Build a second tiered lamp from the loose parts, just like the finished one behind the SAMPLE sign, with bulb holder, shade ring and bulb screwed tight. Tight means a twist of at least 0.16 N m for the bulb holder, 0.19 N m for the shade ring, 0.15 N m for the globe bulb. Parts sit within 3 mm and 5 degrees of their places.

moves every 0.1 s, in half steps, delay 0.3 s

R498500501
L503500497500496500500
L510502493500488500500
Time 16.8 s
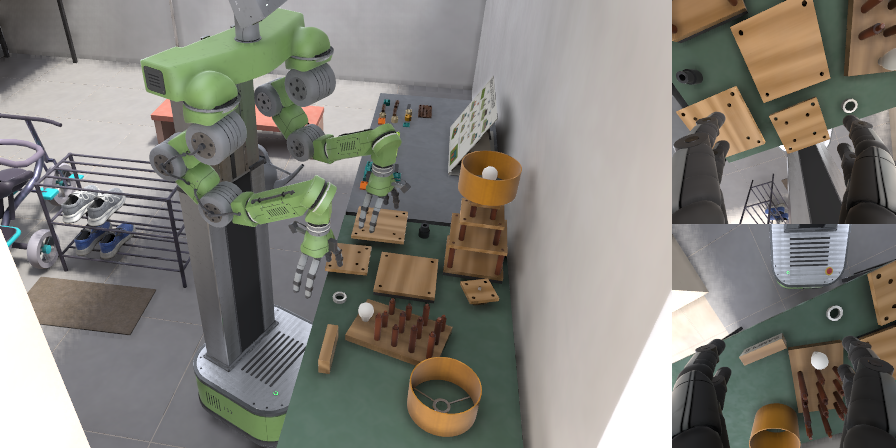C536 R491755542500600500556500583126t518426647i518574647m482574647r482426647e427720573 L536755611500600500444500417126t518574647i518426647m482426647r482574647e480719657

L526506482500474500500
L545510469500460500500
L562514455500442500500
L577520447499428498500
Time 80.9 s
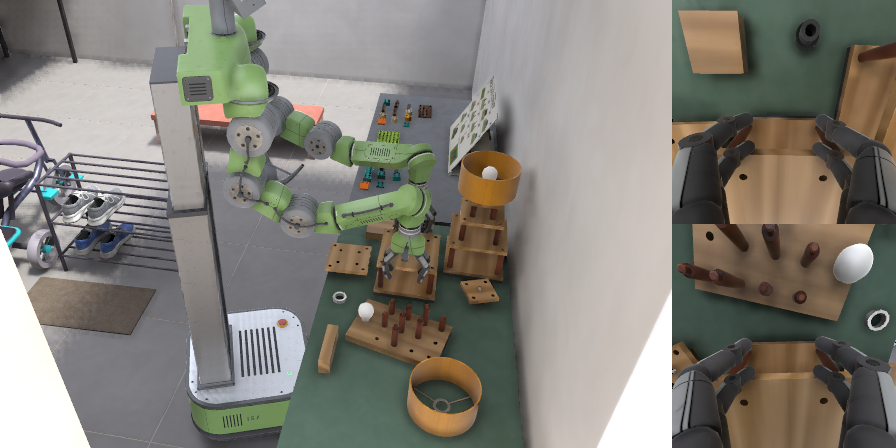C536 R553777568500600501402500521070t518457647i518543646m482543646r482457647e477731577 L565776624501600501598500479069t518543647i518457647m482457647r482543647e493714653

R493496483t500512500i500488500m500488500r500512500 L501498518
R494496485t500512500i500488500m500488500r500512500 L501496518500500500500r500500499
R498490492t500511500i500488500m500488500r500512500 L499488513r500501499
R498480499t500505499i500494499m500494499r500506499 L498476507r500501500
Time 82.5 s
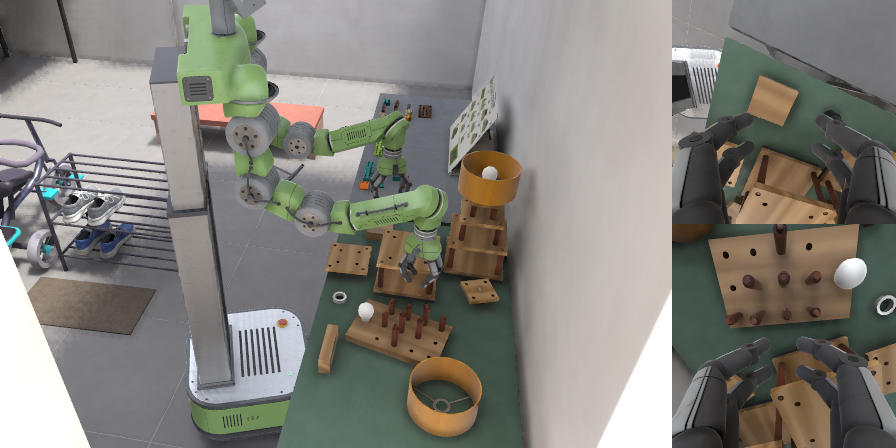C536 R561769555500600501414499550028t518478647i518522647m482522647r482478647e488726571 L545768663501600500596499528069t518543647i518457647m482457646r482543647e470725672

L435504624501446502500
L435502624501446502500
L435502624502446501500
L435500624502446501500
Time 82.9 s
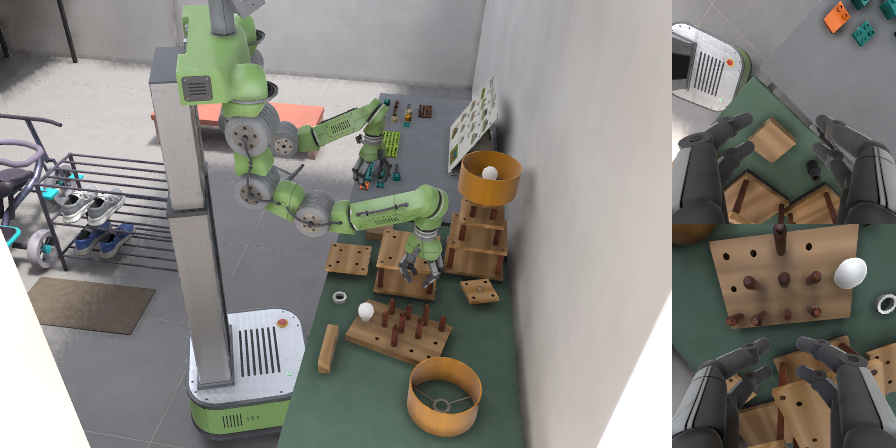C536 R561769555500600501414499551028t518478647i518522647m482522647r482478647e488726571 L532768688501600500578499562069t518543647i518457647m482457646r482543647e458728680

L433500623501446502500
L431498623501446502500
L425496619501444502500
L421494616502446501500
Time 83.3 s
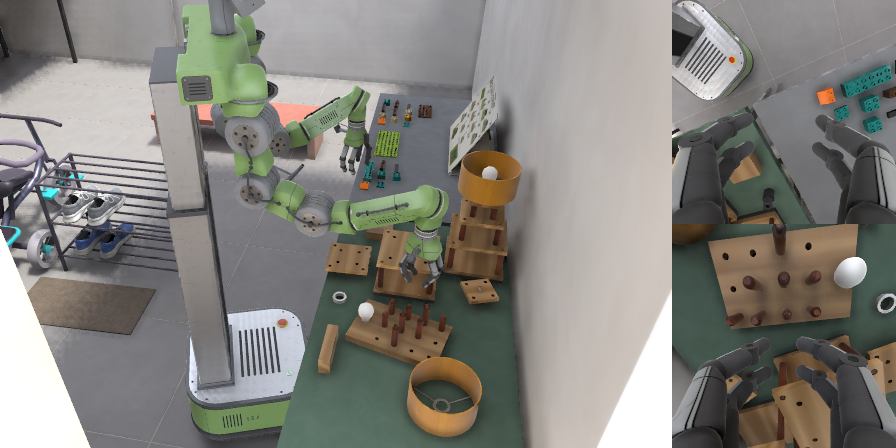C536 R561769555500600501414499551028t518478647i518522647m482522647r482478647e488726571 L519768713501600500550500587069t518543647i518457647m482457646r482543647e451730685

L415492611502446501500
L410490607502446501500
L402488601501446502500
L396486594501446502500
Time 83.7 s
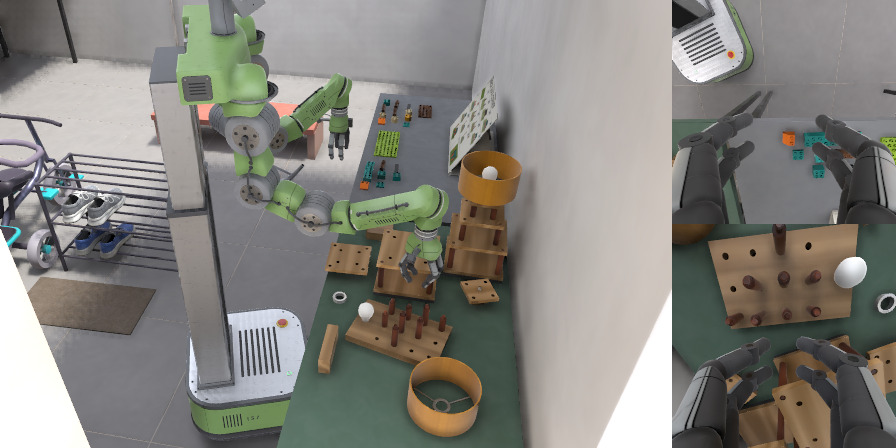C536 R561769555500600501414499551028t518478647i518522647m482522647r482478647e488726571 L501767740501600500508500600069t518543647i518457647m482457646r482543647e447729689

L393484586501446502500
L394484580501448504500
L406486566501454504500
L422488555502464501500
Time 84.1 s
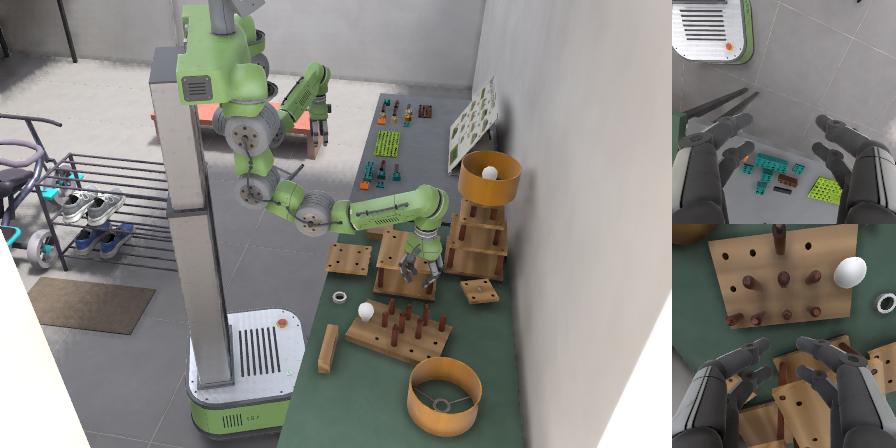C536 R561769555500600501414499551028t518478647i518522647m482522647r482478647e488726571 L483764756501600499475501597069t518543647i518457647m482457646r482543647e444727695

L446492538502476501500
L467494524501484502500
L484498509
hold
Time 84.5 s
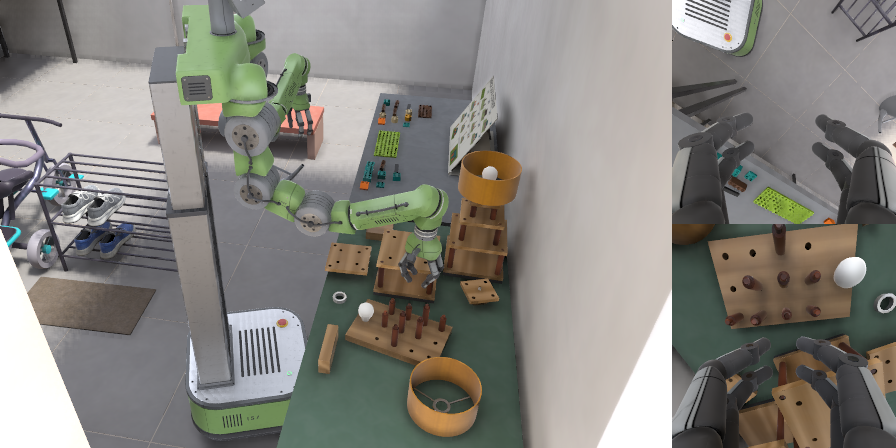C536 R561769555500600501414499551028t518478647i518522647m482522647r482478647e488726571 L467762768501600500451500587069t518543647i518457647m482457646r482543647e442726700

hold
hold
R498494499 L498494501
R498482499e500484500 L498482501e500484500
R498466499e500468500 L498466499e500468500
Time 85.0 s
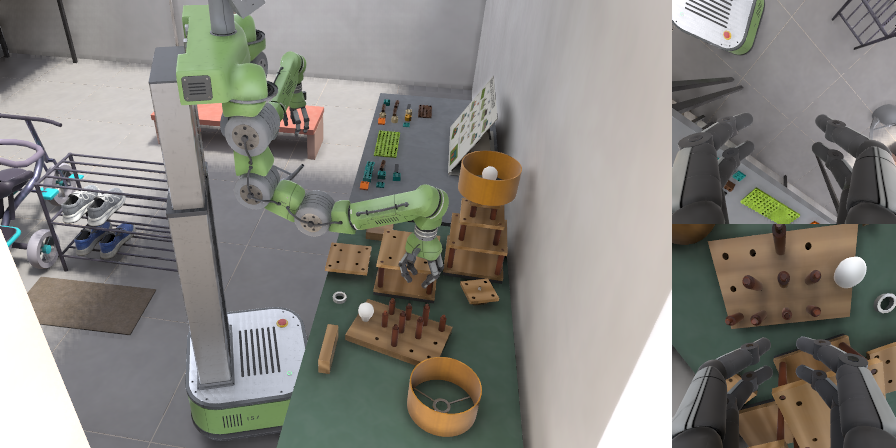C536 R561769555500600501414499551028t518478647i518522647m482522647r482478647e488726571 L465762769500600500448500585069t518543647i518457647m482457646r482543647e442725701

R499452498e502456499 L498452499e500456500
R498446499e502452499 L498446499e501450502
R498448501e500452500 L499448498e501450502
R498452501e500454500 L499452498e500452500
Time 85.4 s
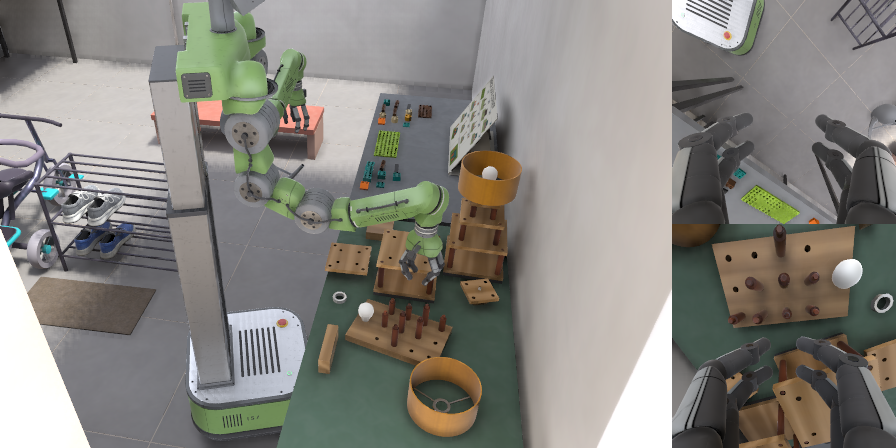C536 R561764555500600500414500551028t518478647i518522647m482522647r482478647e488720571 L465757769500600500448500585069t518543647i518457647m482457646r482543647e441720701

R499454498e500454500 L498454501e500454500
R499456498e500454500 L498456501e500456500
R498468499e498462501 L498466499e499464498
R498484501e498480501 Le499482498
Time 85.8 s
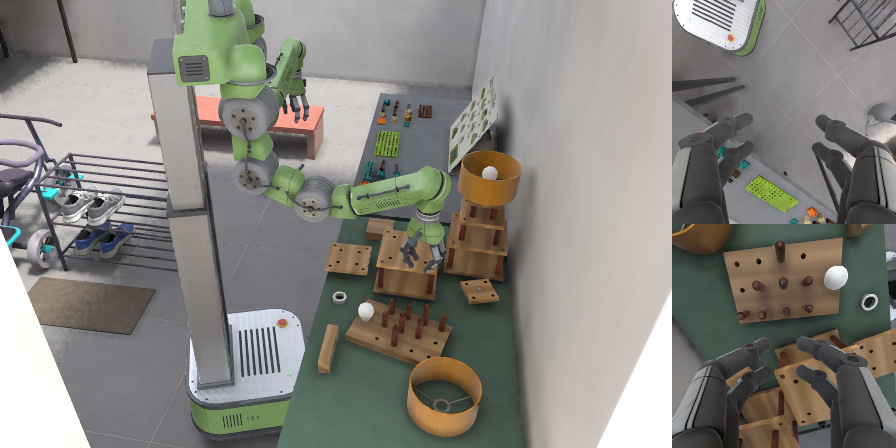C536 R561753555500600501414499551028t518478647i518522647m482522647r482478647e489710571 L465746769500600500448500585069t518543647i518457647m482457646r482543647e442709701

L498496499
hold
hold
R498498499
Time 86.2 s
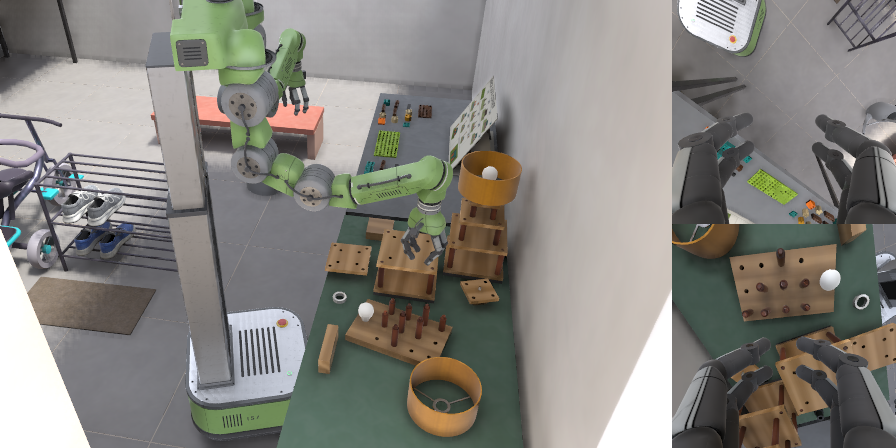C536 R561748555500600501414499551028t518478647i518522647m482522647r482478647e488705571 L465741769500600500448500585069t518543647i518457647m482457646r482543647e441705701

hold
R499506496499502498500
R502516493499506498500
R508534485500512500500
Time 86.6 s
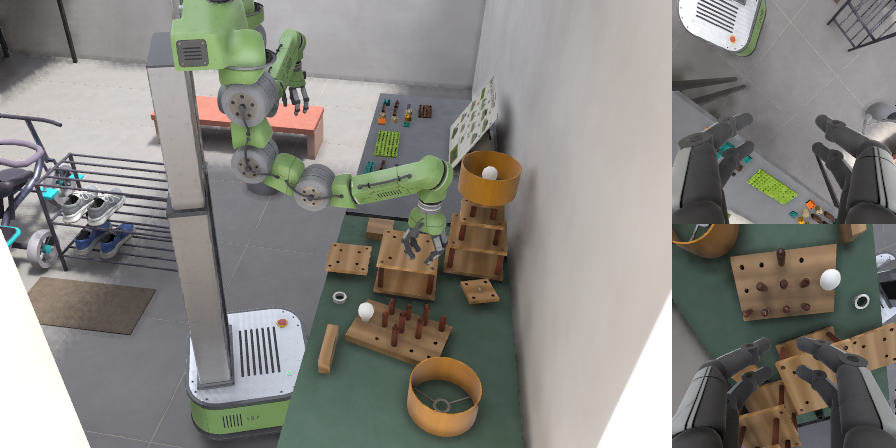C536 R561748555500600500414500551028t518478647i518522647m482522647r482478647e488705571 L465741769500600500448500585069t518543647i518457647m482457646r482543647e441705701

R515552479500518500500
R521572471500524500500
R524584466499528498500
R522580469499528498500
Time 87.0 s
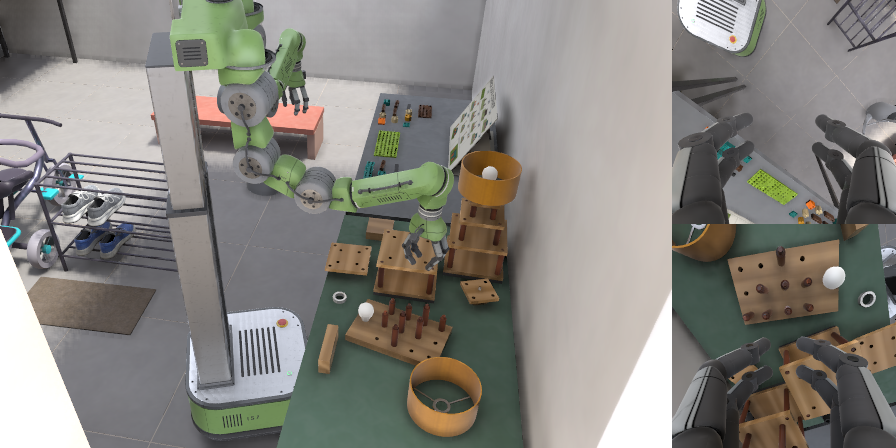C536 R563755553500600500418499558028t518478647i518522647m482522647r482478647e490708570 L465741769500600500448500585069t518543647i518457647m482457646r482543647e441705701

R518568474499524498500
R511546480499516498500
R507528488499510496500
R503512495499506496500
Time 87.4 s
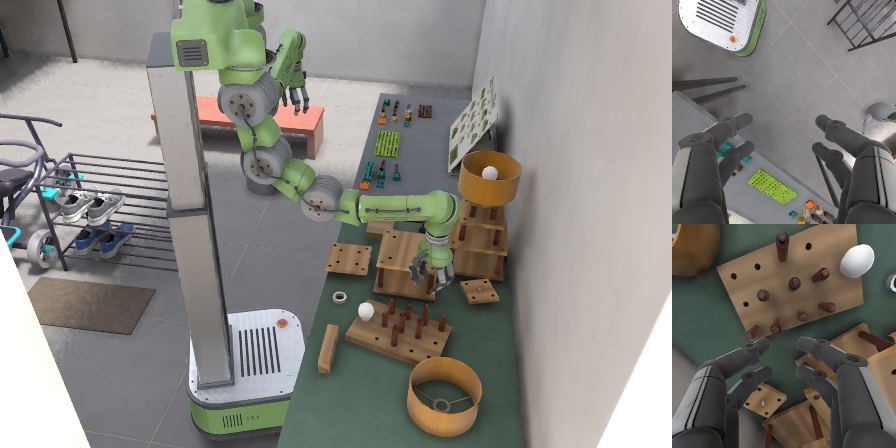C536 R568771547499600500430499572028t518478647i518522647m482522647r482478647e494711567 L465741769500600500448500585069t518543647i518457647m482457646r482543647e441705701

hold
hold
R498498499500500500500
hold
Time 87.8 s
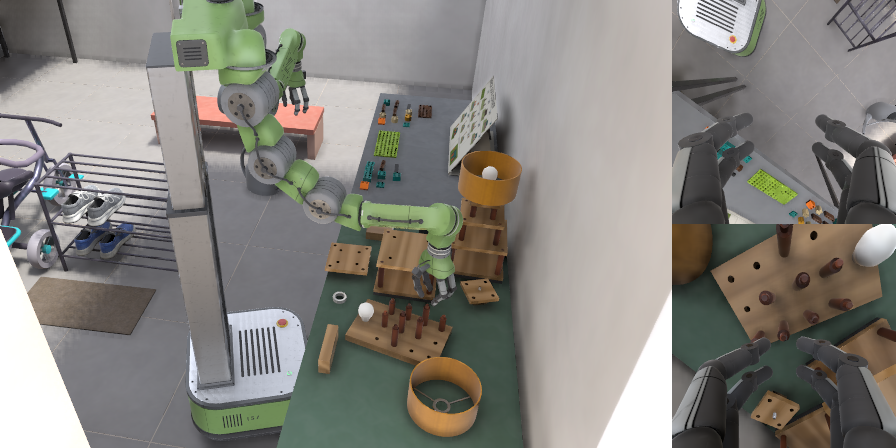C536 R569775545500600500434500575028t518478647i518522647m482522647r482478647e495712567 L465741769500600500448500585069t518543647i518457647m482457646r482543647e441705701

R499504498
R500516500
R500528500
R498538501
R498538501
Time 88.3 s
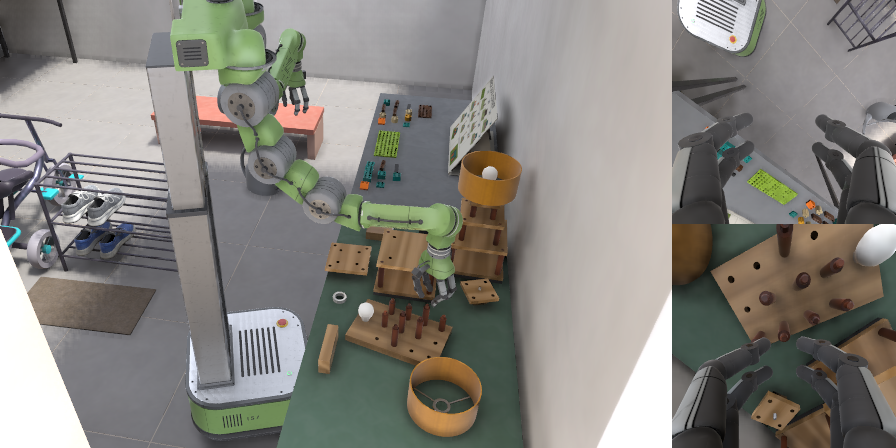C536 R569777545500600500434500575028t518478647i518522647m482522647r482478647e495712567 L465741769500600500448500585069t518543647i518457647m482457646r482543647e441705701

R498530501
R499518498
hold
hold
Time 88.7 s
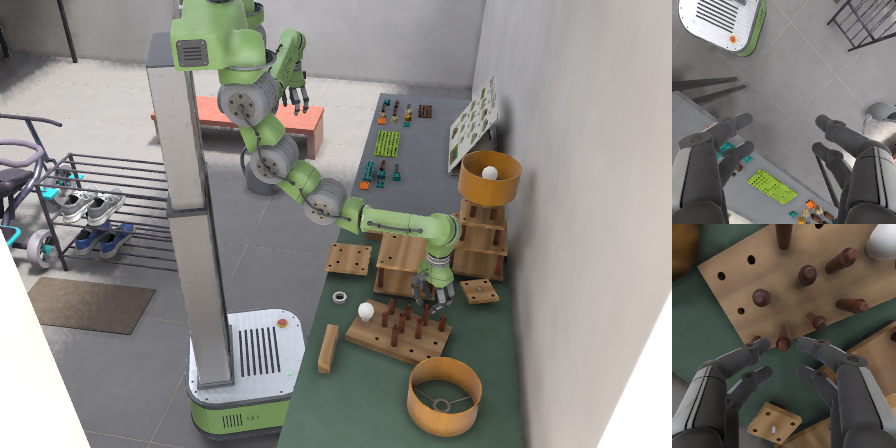C536 R569784545500600500434500575028t518478647i518522647m482522647r482478647e495713567 L465741769500600500448500585069t518543647i518457647m482457646r482543647e441705701

hold
R498500501t500505500i500494500m500495500r500505500
R498502501
Rt500505500i500494500m500495500r500505500
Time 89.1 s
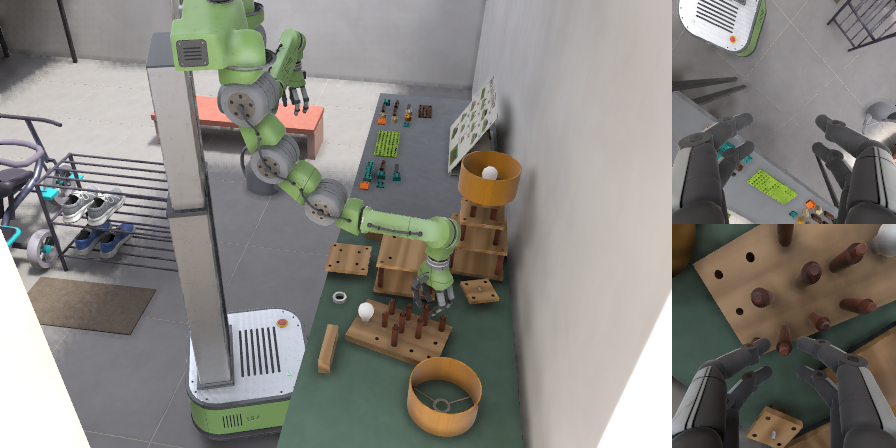C536 R569785545500600500434500575028t518478647i518522647m482522647r482478647e495713566 L465741769500600500448500585069t518543647i518457647m482457646r482543647e441705701

Rt500501499i500498499m500498499r500502499
Rt500505499i500493498m500493498r500507498
Rt500507498i500491497m500491497r500509497
Rt500506498r500507498
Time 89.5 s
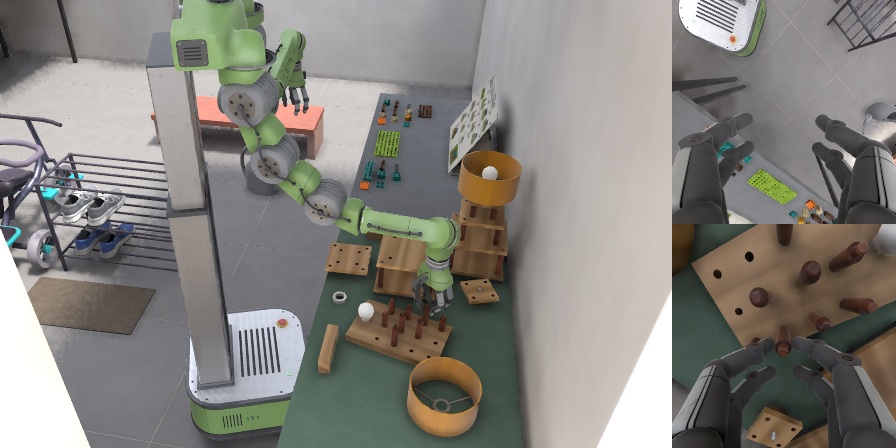C536 R569786545500600500434500575017t518483646i518516647m482516646r482484646e495713567 L465741769500600500448500585069t518543647i518457647m482457646r482543647e441705701

Rt500506498i500491497r500504499
Rm500498499
R498496499
R498488499m500499500
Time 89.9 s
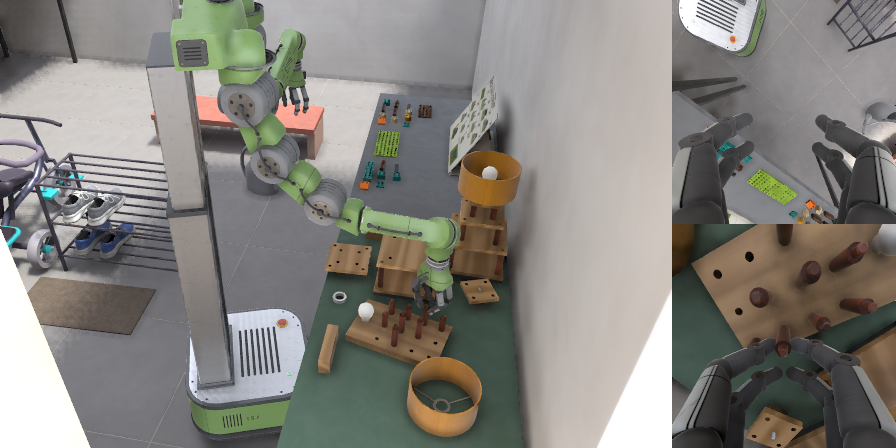C536 R569786545500600500434500575014t518485646i518515646m482508644r482491644e495713567 L465741769500600500448500585069t518543647i518457647m482457646r482543647e441705701

R498478499
R500470500
R500464500t500505498i500493497
R497460505m500501500r500499500
R498456515i500493498
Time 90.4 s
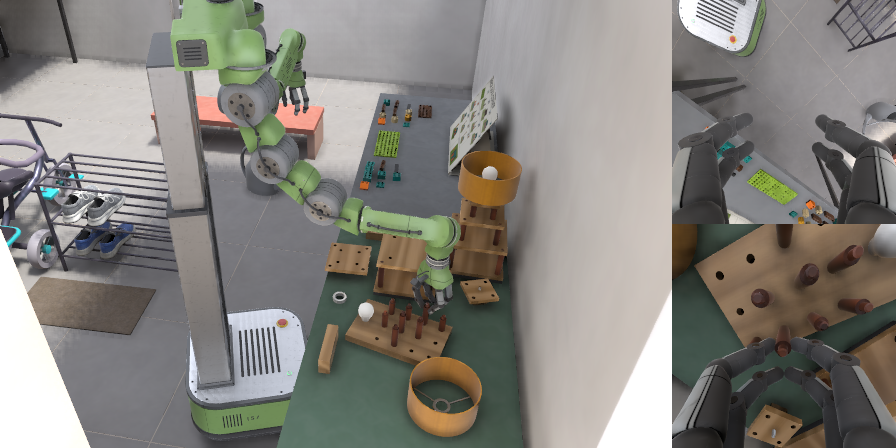C536 R569783545500600500434500575014t518485646i518514646m482507644r482492644e495713567 L465741769500600500448500585069t518543647i518457647m482457646r482543647e441705701

R500444535
R500430558i500492498r500501500
R502422580i500491497m500499500
R504422596t500506498
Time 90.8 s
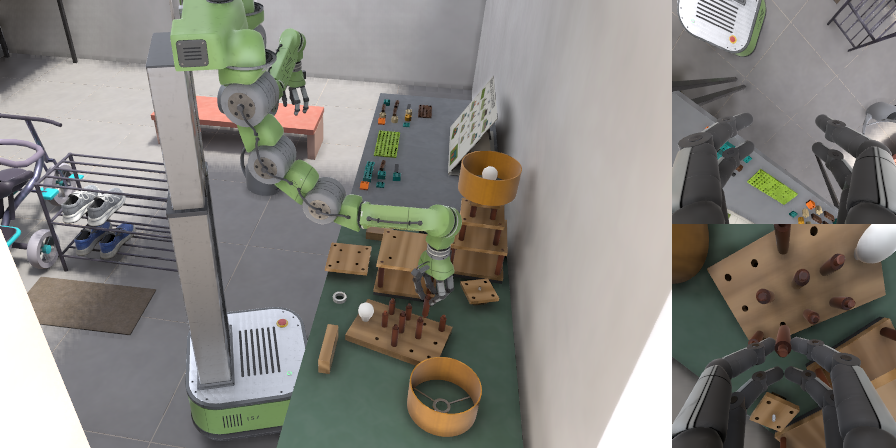C536 R569774547500600500434500575014t518485646i518515646m482508644r482491644e494712568 L465741769500600500448500585069t518543647i518457647m482457646r482543647e441705701

R513430606i500492497
R523442612t500505498
R529454617i500493497m500501500r500499500
R529462618t500504499i500494498m500502501
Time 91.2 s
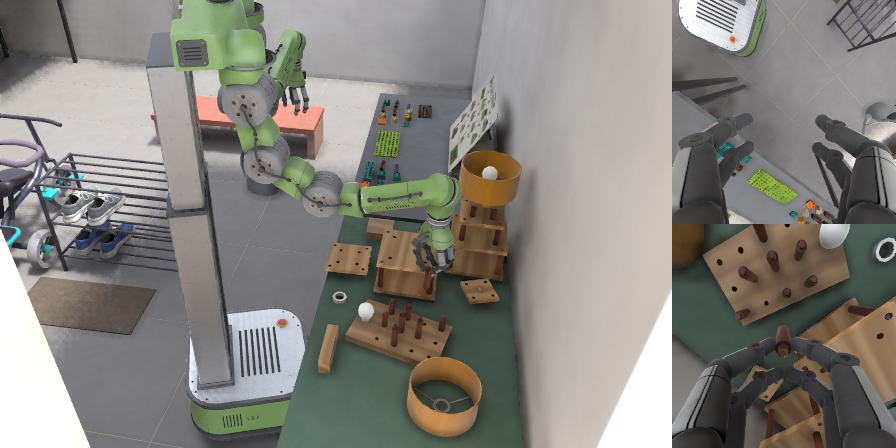C536 R571757567501600500434501575014t518485646i518514647m482508644r482492644e495709575 L465741769500600500448500585069t518543647i518457647m482457646r482543647e441705701

R522472621r500498501
R512480617i500493498r500499501
R503498599t500505498 L498498499
R502512574t500504498i500494498r500499500
